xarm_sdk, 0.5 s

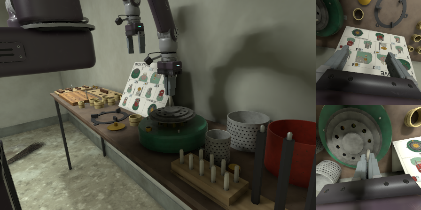R 466 -27 173, -1 0 -100, -1 100 0, 9. L 487 240 337, 0 -1 -100, 0 100 -1, 94. Base. Camera -36 -625 352, 57 77 -28, 80 -60 -6
right.set_servo_cartesian([466.4, -26.6, 172.7, -179.9, -0.3, -179.5])
right.set_gripper_position(77)
left.set_servo_cartesian([487.0, 240.4, 337.1, -179.5, 0.0, 180.0])
left.set_gripper_position(850)
base.move(0.0, 0.0, 0.0)

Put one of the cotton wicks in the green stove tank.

right.set_servo_cartesian([466.0, -27.1, 131.2, -180.0, -0.2, -179.5])
right.set_gripper_position(0)
left.set_servo_cartesian([486.9, 240.4, 337.1, -179.5, 0.0, 180.0])
base.move(-0.1, 0.0, 0.0)
